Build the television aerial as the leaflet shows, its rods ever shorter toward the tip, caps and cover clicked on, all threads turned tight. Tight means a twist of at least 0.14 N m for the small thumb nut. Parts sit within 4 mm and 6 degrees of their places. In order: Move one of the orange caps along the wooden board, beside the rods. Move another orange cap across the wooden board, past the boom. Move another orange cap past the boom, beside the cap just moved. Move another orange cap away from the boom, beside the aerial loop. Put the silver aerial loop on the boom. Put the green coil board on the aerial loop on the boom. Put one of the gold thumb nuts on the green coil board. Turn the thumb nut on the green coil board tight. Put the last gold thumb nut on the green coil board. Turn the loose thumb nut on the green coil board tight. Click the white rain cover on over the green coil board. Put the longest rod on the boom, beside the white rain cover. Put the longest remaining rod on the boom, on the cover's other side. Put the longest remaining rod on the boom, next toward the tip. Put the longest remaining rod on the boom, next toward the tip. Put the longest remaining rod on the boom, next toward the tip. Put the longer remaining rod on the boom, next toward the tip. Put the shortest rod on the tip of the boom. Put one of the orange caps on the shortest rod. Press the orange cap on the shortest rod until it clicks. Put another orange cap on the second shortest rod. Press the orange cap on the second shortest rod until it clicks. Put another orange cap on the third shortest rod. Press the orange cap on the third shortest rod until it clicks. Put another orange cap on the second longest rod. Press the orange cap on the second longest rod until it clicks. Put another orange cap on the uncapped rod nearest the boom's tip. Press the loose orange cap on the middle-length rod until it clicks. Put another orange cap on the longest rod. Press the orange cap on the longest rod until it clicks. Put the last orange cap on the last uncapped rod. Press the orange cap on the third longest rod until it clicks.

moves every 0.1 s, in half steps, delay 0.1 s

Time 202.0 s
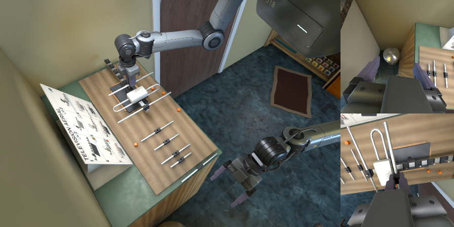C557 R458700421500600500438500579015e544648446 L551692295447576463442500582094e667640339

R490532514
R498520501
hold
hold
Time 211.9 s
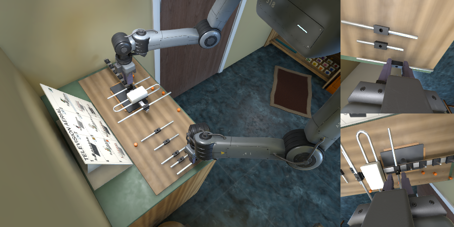C557 R455701424499600500439500579024e543648447 L535734340510599486579500562032e596645320

L496506505472500477500
L494502506473500479500
L496502505479500485500
L499502503486500490500
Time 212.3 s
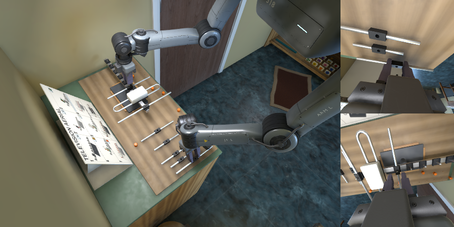C557 R455701424499600500439500579024e543648447 L534735342526591467579500562032e583642332

hold
hold
L500500500500500500500
hold
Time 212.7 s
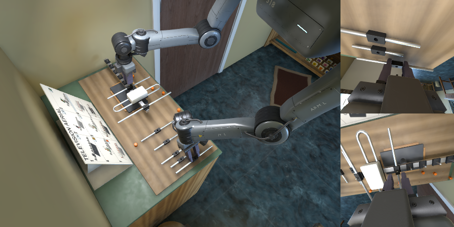C557 R455701424500600500439500579024e543648447 L535735342529588463579500562032e581642333

hold
L500504500
L500510500
L500510500
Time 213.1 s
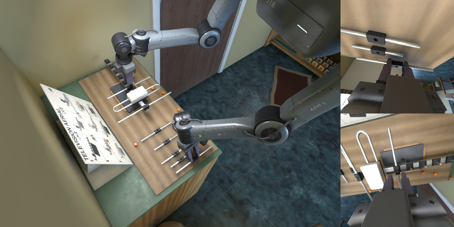C557 R455701424500600500439500579024e543648447 L535736342529588463579500561032e581641333

L500508500
L500506500500502500500
hold
L498500501500500500500
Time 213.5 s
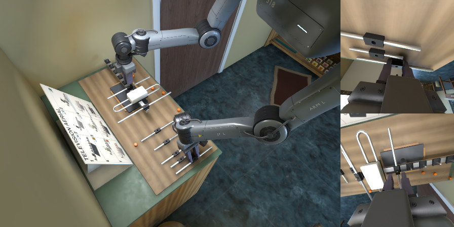C557 R455701424500600500439500579024e543648447 L535737342529588463579500561032e580641333

hold
L500500500500500500512
hold
L500498500
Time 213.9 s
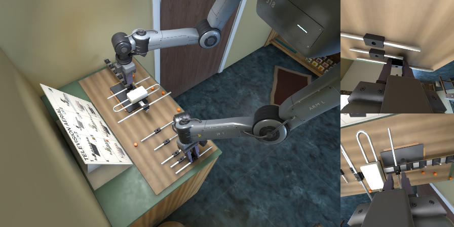C557 R455701424500600500439500579024e543648447 L535737342529588463579500561032e580641333

hold
hold
hold
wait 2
L500486500
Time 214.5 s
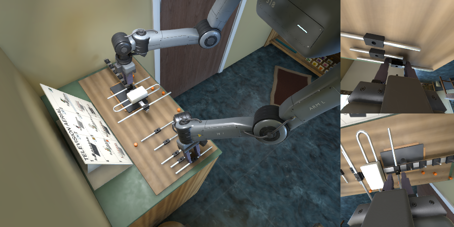C557 R455701424500600500439500579024e543648447 L535737342529588463579500561044e580641333

L500474500504500502500
L499472503511500510500
L499476503518498514500
L498476501525496517500e565524479
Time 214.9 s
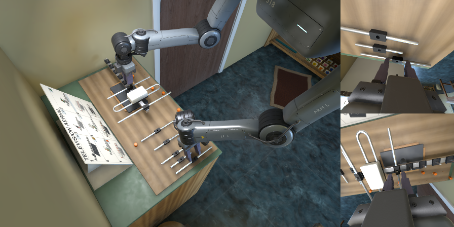C557 R455701424500600500439500579024e543648447 L534731343523593470579500561044e588644330

L497474499527494521500e576526481
L503472493525490522500e580524488
L506472487525484522500e577518492
L509472480523478521500e572514498
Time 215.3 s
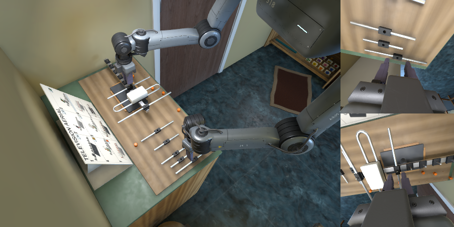C557 R455701424500600500439500579024e543648447 L534725341508599491574500567044e605650328

R500498500 L509472473519474519500e569512509
R502484496 L512474469515470517500e562510513
R508470490 L515476467511468514500e555506508
R526468470498500501500 L515476463509468515500e552504503
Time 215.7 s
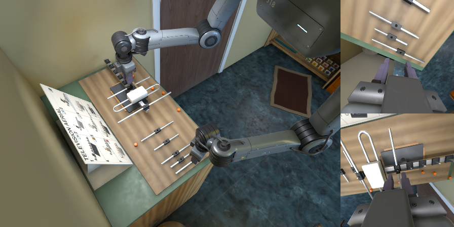C557 R456698423499600500439500579024e543648446 L537719335495600503557500582044e618652330

R548476449497500502503 L515476463509466515500
R565496434498500504500 L516478462507466515500
R571512428498500504500 L515476463505466516500
R571524425496500505500 L514476461506468517500
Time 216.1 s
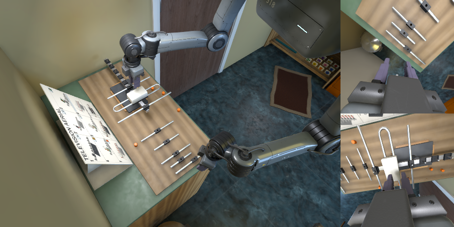C557 R469696410497600498439500579027e553651445 L540714326482598506534500594044e630652330

R570528424 L514476461506468517500
R571532425497500502500 L515474460503466517500
R570532426496500505500 L512474459502466518500
R570532426496500505500 L514476458502468518500
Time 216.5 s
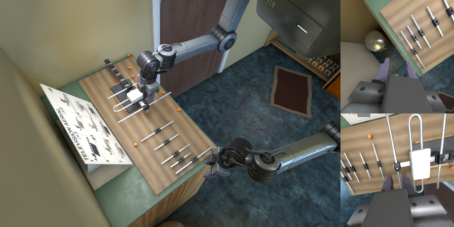C557 R484703393493600496439500579027e561652448 L543708317468595503509500600044e643649329

R570532426495498503500 L516476457500468519500
R569532425495498503500 L514474458497466518500
R571532425496500505500 L516474457497466518500
R569532429 L516474457497468518500
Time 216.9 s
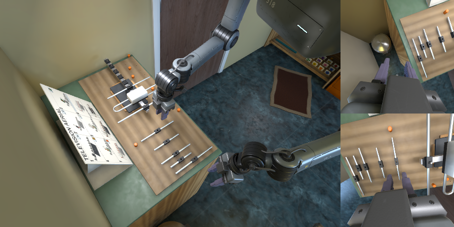C557 R500710376490599493439500579027e563653450 L547702308456590492483500599044e656645330

R568532427497500502500 L515474456496468517500
R569530425495500503500 L515474456494466518500
R570530426496500505500 L518474456493466516500
R570532426496500505500 L519474458492468514500
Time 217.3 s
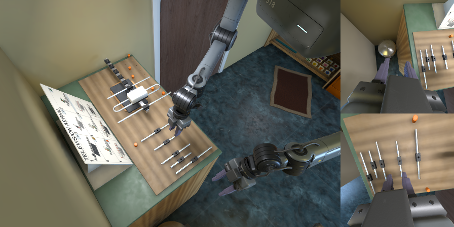C557 R515717360487599491439500579027e561652446 L550697298449583477459500591044e665641333

R570532426496500505500 L514474458491470515500
R568530427 L512482467493476511500
R564528432497500502500 L509488480495484508500
R547520447495500503500 L505494490
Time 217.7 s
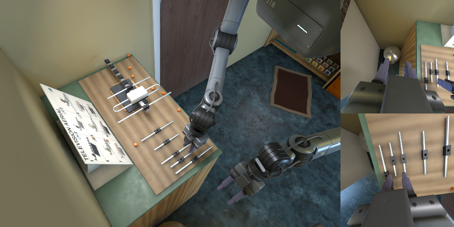C557 R530724344484598488439500579027e561650436 L553692291447577464443500582044e669639335

R530514469
R515506486
hold
hold
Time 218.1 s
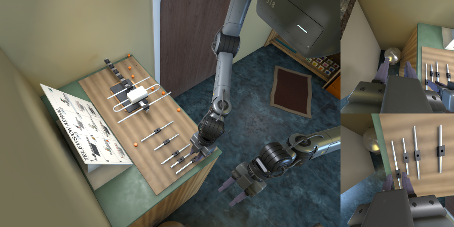C557 R535726340484598487439500579027e562650432 L553692291447577463443500582044e669639336

hold
hold
R499500498498500504500
R499500498495500508500
R496498498490500514500
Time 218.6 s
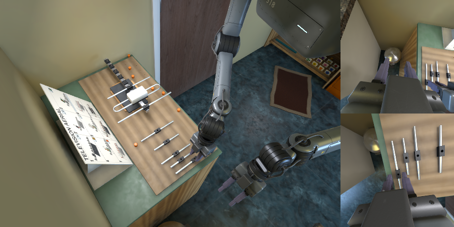C557 R535726340482597486439500579027e561650433 L553692291447577463443500582044e669639336

R496496498487498517500
R497498499488498515500
R497500499492500510500
hold
